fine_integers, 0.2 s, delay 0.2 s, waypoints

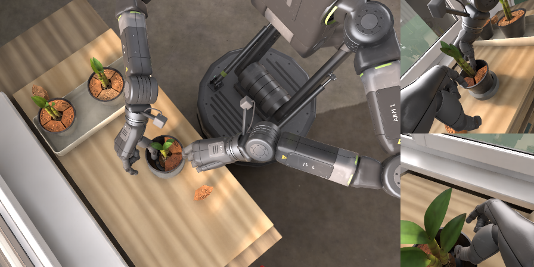R 577 85 77, -3 48 -88, 100 5 0, 32, tips 16 14 124, 15 79 125, 6 43 74, -10 40 66, -21 39 60. L 447 167 116, 15 -16 -98, -83 51 -21, 42, tips 15 -7 124, 15 -85 125, 6 -44 74, -10 -40 66, -21 -39 60. Base. Camera 617 386 1239, -18 -23 -96, -78 62 0
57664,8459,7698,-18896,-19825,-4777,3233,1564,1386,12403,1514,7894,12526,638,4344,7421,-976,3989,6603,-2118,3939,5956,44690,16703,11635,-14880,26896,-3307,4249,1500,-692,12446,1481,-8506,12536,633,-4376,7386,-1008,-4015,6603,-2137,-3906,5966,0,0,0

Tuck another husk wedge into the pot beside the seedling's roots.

58611,6433,12698,-19478,-17966,-6285,3269,1546,1386,12398,1516,7910,12528,640,4345,7431,-982,3988,6606,-2093,3942,5967,45121,17892,11435,-18777,24634,-5230,3499,1502,-1119,12449,1481,-7927,12529,633,-4376,7486,-1007,-4015,6688,-2058,-3857,5918,-10,12,-1
